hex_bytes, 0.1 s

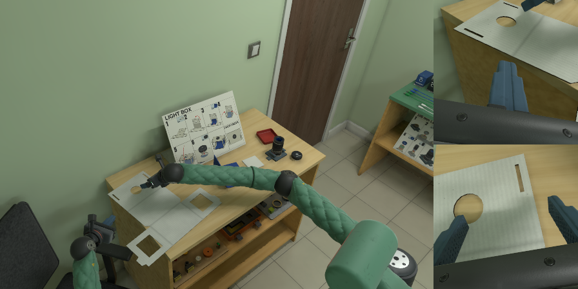R -243 1232 1162, -54 71 46, 65 0 76, 97. L -373 1222 929, 25 34 91, 95 9 -29, 0. Base. Camera 1285, 3 65 76, 100 -5 0

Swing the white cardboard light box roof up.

8008008008008008001E483F7BD8B57CA77E7C5FFF800800800
